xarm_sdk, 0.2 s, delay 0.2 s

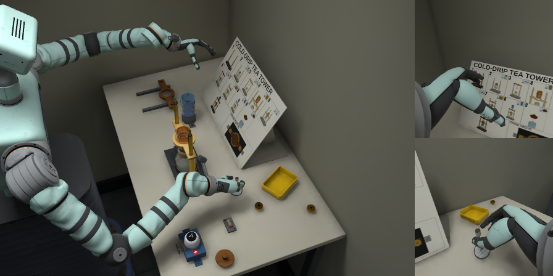R 641 -224 835, 56 54 -62, 70 -72 0, 15, tips 13 20 104, 13 58 105, 5 37 63. L 678 174 1039, 45 -62 -64, -81 -59 0, 81, tips 13 11 103, 18 -89 104, 3 -89 105. Base. Camera 272 -1002 2012, 22 63 -75, 94 -34 -1
right.set_servo_cartesian([641.3, -223.6, 835.0, 179.7, -51.4, 44.3])
right.set_gripper_position(155)
right.move_thumb(12.8, 20.1, 104.2)
right.move_index(12.5, 58.1, 105.1)
right.move_middle(5.4, 36.7, 62.7)
left.set_servo_cartesian([678.2, 174.1, 1039.2, -179.9, -50.2, -54.1])
left.set_gripper_position(850)
left.move_thumb(12.9, 11.0, 103.1)
left.move_index(17.9, -89.4, 104.0)
left.move_middle(3.1, -89.3, 104.8)
base.move(0.0, 0.0, 0.0)

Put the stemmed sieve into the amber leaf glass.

right.set_servo_cartesian([641.6, -223.1, 834.0, 179.7, -51.4, 44.3])
right.set_gripper_position(84)
right.move_thumb(12.8, 25.0, 104.2)
right.move_index(12.5, 54.2, 105.1)
right.move_middle(5.4, 36.7, 63.0)
left.set_servo_cartesian([678.4, 173.9, 1039.2, -180.0, -50.1, -54.1])
left.set_gripper_position(849)
left.move_thumb(13.0, 11.0, 103.2)
left.move_index(18.0, -89.4, 104.0)
base.move(0.1, -0.1, 0.0)
